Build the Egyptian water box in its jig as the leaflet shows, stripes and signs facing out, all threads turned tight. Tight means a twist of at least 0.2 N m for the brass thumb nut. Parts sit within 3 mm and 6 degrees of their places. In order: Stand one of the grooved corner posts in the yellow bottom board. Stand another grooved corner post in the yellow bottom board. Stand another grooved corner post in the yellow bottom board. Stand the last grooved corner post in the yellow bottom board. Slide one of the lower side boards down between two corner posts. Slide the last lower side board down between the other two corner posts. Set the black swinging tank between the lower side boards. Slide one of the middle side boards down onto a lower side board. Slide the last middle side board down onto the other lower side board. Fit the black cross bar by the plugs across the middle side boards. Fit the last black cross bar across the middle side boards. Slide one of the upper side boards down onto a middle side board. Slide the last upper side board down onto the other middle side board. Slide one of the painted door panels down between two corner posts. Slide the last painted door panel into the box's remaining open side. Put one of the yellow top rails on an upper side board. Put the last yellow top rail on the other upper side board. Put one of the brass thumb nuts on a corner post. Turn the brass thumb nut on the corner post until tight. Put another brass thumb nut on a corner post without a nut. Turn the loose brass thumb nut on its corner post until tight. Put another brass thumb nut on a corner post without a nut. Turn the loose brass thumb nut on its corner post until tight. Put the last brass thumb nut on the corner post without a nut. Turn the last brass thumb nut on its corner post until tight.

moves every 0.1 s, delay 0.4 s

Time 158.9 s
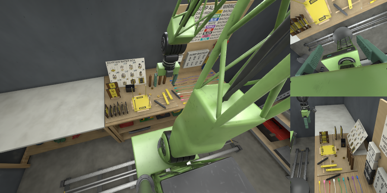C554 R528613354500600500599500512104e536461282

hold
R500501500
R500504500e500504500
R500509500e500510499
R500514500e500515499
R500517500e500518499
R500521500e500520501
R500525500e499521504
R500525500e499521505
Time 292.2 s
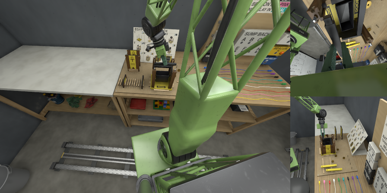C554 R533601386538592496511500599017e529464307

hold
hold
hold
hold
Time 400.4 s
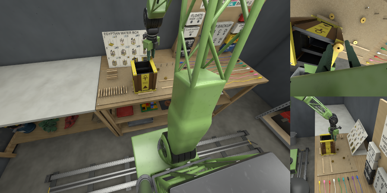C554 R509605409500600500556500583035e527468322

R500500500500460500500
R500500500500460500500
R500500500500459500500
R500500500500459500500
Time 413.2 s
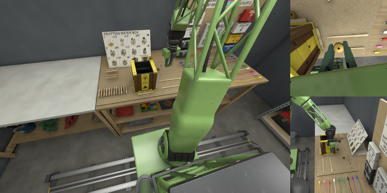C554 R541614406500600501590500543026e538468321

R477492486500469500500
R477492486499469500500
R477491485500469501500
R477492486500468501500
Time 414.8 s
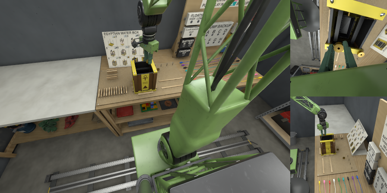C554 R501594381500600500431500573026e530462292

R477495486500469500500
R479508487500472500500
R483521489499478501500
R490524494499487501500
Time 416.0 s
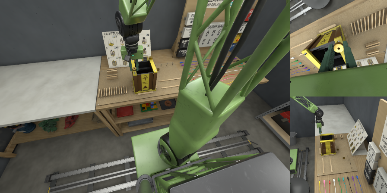C554 R482599370500600500400500494026e526462292

R499505500
R499511500
R499512500
R500509500500501500500
R500504500500508501500
R500501501500516501500
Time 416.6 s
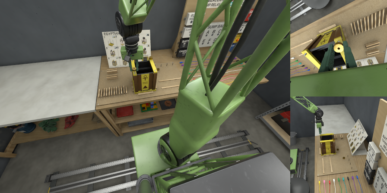C554 R482601370500600500400500494026e525462294

R500500501500527500500
R500500501500536500500
R500500501500541500500
R500500501500542500500
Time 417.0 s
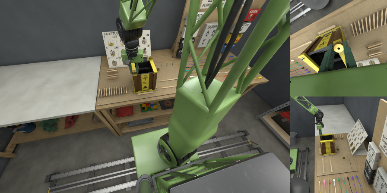C554 R482604369500600500400500502026e524463296

R500500501500542500500
R501500501500541500500
R501500500500541500500
R501500500500542500500
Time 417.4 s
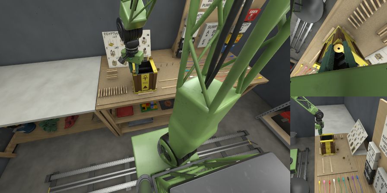C554 R482604369500600500415500553026e524463296

R501500500500542500500
R501500500500541500500
R501500500500541500500
R501500500500542500500
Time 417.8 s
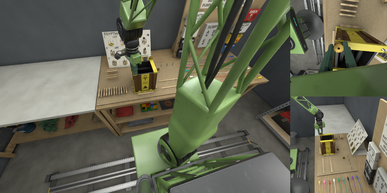C554 R482604370500600500461500592026e524463295

R501500500500542500500
R501500500500541500500
R500499499500541500500
R500499499500542500500
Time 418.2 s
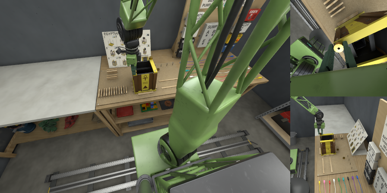C554 R482604370500600500522500598026e524463296

R500499499500542500500
R500499499500542500500
R500499499500541500500
R500499499500541500500
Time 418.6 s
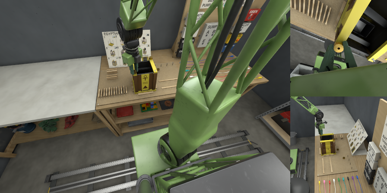C554 R482604370500600500574500567026e524463295

R500499499500542500500
R500499499500542500500
R499499499500541500500
R499499499500541500500
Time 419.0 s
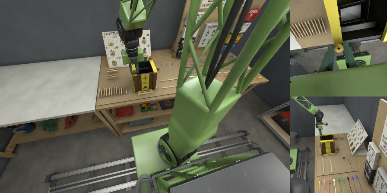C554 R482604370500600500599500512026e524463295

R500499500500542500500
R500499500500542500500
R500499500500541500500
R500499500500541501500
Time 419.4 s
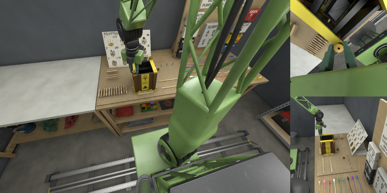C554 R482604370500600500588500452026e524463295

R499499500500541501500
R499499500500541500500
R500499501500541500500
R500499501500541500500
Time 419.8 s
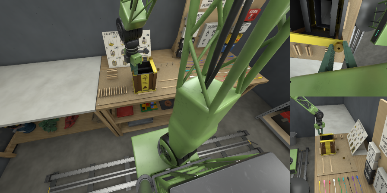C554 R482604370500600500550500413026e524463296

R500499501500541500500
R500499501500538500500
R500499501500530500500
R500499501500520500500
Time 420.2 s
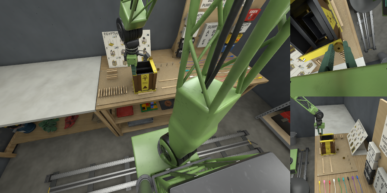C554 R482604370500600500483500401026e524463296

R500499501500510500500
hold
hold
R500500500501498500510
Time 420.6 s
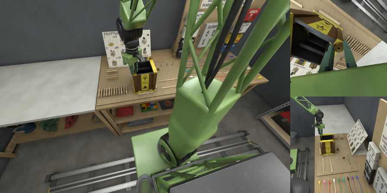C554 R482604369500600500438500422026e524463296

R500500500501494500509
R500499501500480500500
R500500501500466500500
R500500500500460500500
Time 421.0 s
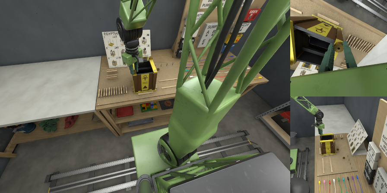C554 R482604369500600500433500425026e524463296

R500500499500459500500
R500500500500460500500
R500500500500460500500
R500500500500459500500
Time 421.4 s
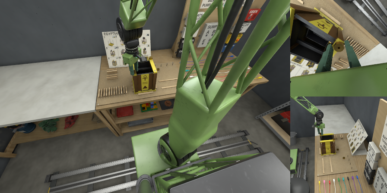C554 R482604370500600500464500407035e524463295

R500500500500459500500
R500500500500460500500
R500500500500460500500
R500500500500459500500
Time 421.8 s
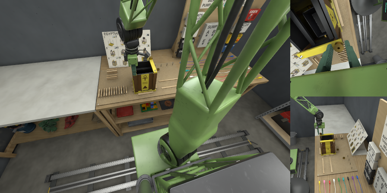C554 R482604370500600500524500403035e524463295

R500500500500459500500
R500500500500460500500
R500500500500460500500
R500500500500459500500
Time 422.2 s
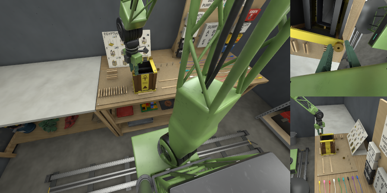C554 R482604370500600500575500434035e524463295

R500500500500459500500
R500500500500460500500
R500500500500460499500
R500500500500459499500
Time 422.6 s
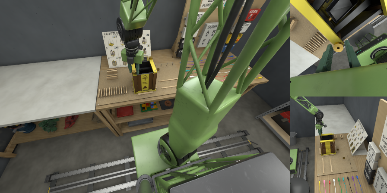C554 R482604370500600500599500489035e524463295

R500500500500459500500
R500500500500460500500
R500500500500460500500
R500500500500459500500
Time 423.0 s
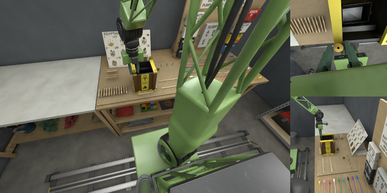C554 R482604370500600500588500548035e524463296

R500500500500459500500
R500500500500460500500
R500500500500460500500
R500500500500460500500
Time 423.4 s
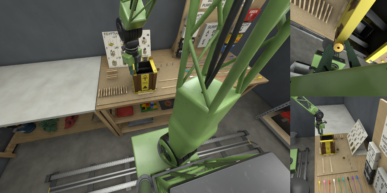C554 R482604370500600500544500590035e524463296

R500500500500459500500
R500500500500459500500
R500500500500460500500
R500500500500460500500
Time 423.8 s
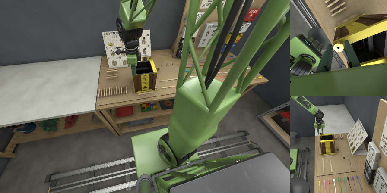C554 R482604370500600500484500599035e524463296

R500500500500459500500
R500500500500466500500
R500500500500476500479
R500500500500487500500
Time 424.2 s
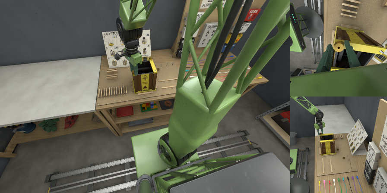C554 R482604370500600500431500572035e524463296

R500500500500498500500
R500501500500513500500
R500501500500529500500
R500500500500538500500
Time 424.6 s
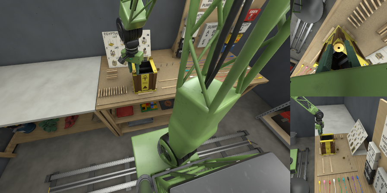C554 R482604370500600500406500535029e524463296

R500500500500541500500
R500500500500541500500
R500500500500541500500
R500500500500541500500
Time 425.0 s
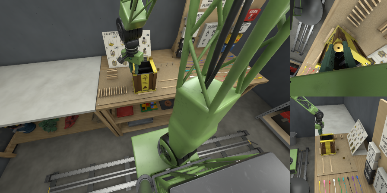C554 R482604370500600500419500559024e524463296

R500500500500541500500
R500500500500541500500
R500500500500541500500
R500500501500541500500
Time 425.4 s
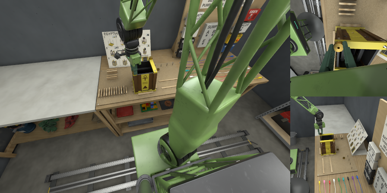C554 R482604369500600500468500595024e524463296

R500500501500541500500
R500500501500541500500
R500500501500541500500
R500500501500541500500
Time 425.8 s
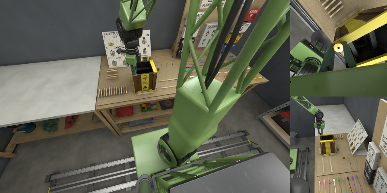C554 R482604369500600500529500596024e524463296

R500500501500541500500
R500500501500541500500
R500500501500541500500
R500500501500541500500
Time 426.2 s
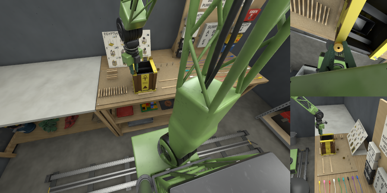C554 R482604369500600500579500561024e524463296

R501500501500541500500
R501500501500541500500
R501500501500541500500
R500500500500541500500
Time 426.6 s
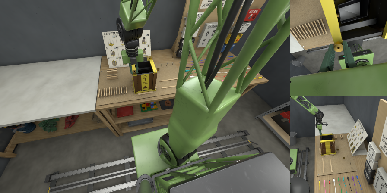C554 R482604369500600500600500504024e524463296

R500500500500541500500
R501500500500541500500
R501500500500541500500
R501500500500541500500
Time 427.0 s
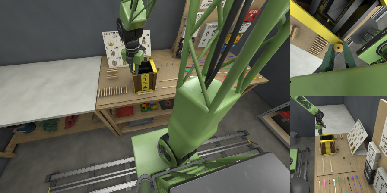C554 R482604370500600500584500446024e524463296

R500500500500541500500
R500500500500541500500
R500500500500541500500
R501500500500541500500
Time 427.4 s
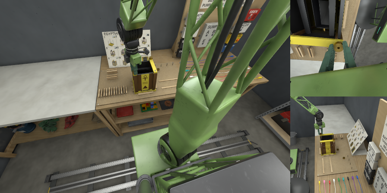C554 R482604369500600500537500407024e524463296

R501500500500541500500
R500500500500538500500
R500500500500528500500
R500500500500518500500
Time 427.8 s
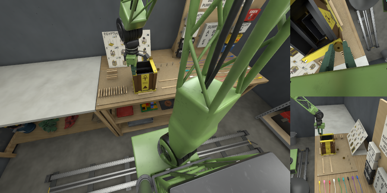C554 R482604370500600500476500403024e524463296

hold
R500500500500502500500
hold
hold
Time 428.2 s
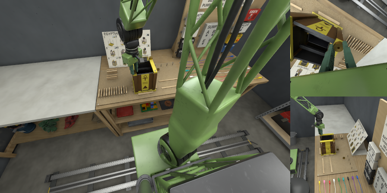C554 R482604370500600500434500425024e524463296

R500500500500498500511
R500500500500494500500
R500500500500481500500
R500500500500467500500
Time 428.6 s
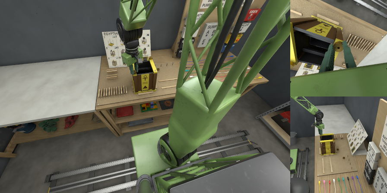C554 R482604370500600500430500428024e524463296

R500500500500461500500
R500500500500460500500
R500500500500460500500
R500500500500459500500
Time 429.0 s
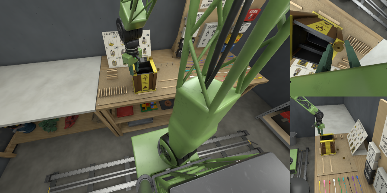C554 R482604370500600500453500412035e524463296

R500500500500459500500
R500500500500460500500
R500500500500460500500
R500500500500460500500
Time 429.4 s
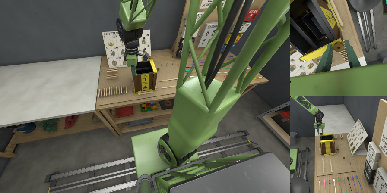C554 R482604370500600500512500401035e524463296

R500500500500460500500
R500500500500459500500
R500500500500459500500
R500500500500460500500
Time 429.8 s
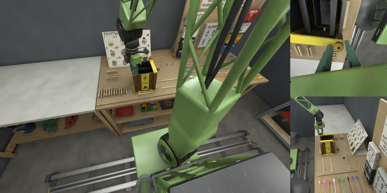C554 R482604370500600500566500425035e524463296

R500500500500460500500
R500500500500460500500
R500500500500460500500
R500500500500459500500
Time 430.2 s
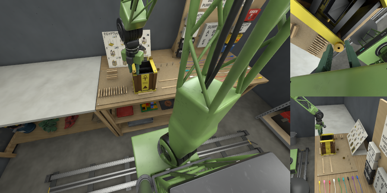C554 R482604370500600500597500477035e524463296

R500500500500459499500
R500500500500460499500
R500500500500460500500
R500500500500460501500
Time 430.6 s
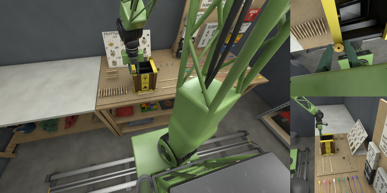C554 R482604370499600500593501537035e524463296

R500500500500460500500
R500500500500459500500
R500500500500459500500
R500499500500460500500
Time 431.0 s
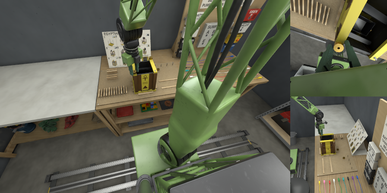C554 R482604370500600500556500583035e524463296

R500500500500460500500
R500500500500460500500
R500500500500460500500
R500500500500459500500
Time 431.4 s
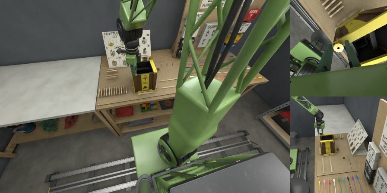C554 R482604369500600500498500600035e524463296

R500500500500459500500
R500500500500460500500
R500500500500460500500
R500500500500460500500
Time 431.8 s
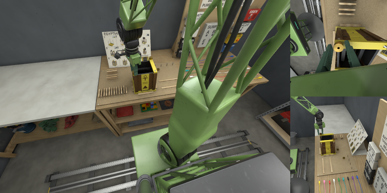C554 R482604370500600500441500581035e524463296

R500500500500461500500
R500500500500469500500
R500500500500479501479
hold
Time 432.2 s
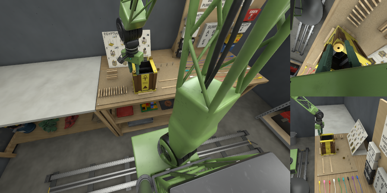C554 R482604369500600500408500540035e524463296

R500501500500501500500
R500501501500517500500
R500501501500532500500
R500501501500540500500
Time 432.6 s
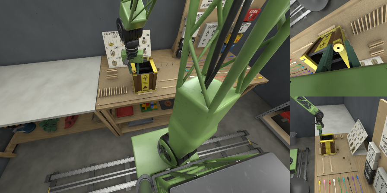C554 R482604369500600500400500500028e524463296

R500501500500542500500
R500501500500542500500
R500501500500541500500
R500501500500541500500
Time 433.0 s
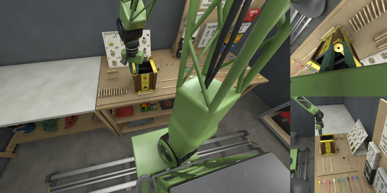C554 R482604370500600500407500538024e524463296

R500501500500541500500
R500501500500541500500
R500501500500541500500
R500501500500541500500
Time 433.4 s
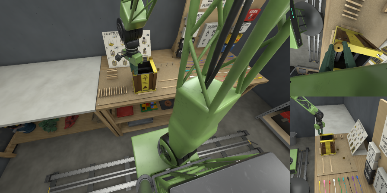C554 R482604369500600500446500584024e524463296

R500501500500541500500
R500501500500541500500
R500501500500542500500
R500501500500542500500
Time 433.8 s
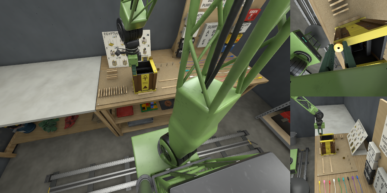C554 R482604370500600500504500600024e524463296

R500501500500541500500
R500500500500541500500
R500500500500541500500
R500500500500541500500
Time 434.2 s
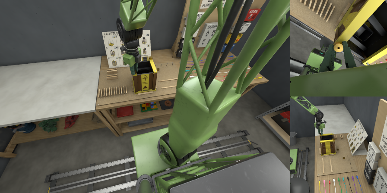C554 R482604370500600500561500579024e524463296

R500500500500540500500
R500500500500540500500
R500500500500540500500
R500500500500540500500
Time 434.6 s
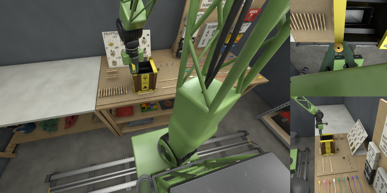C554 R482604370500600500595500530024e524463296

R500500500500541501500
R500500500500541501500
R500500500500540500500
R500500500500540500500
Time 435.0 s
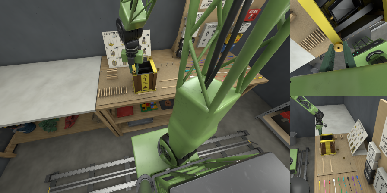C554 R482604370500600500596500471024e524463296

R500500500500541500500
R500500500500541500500
R500500500500540500500
R500500500500540500500
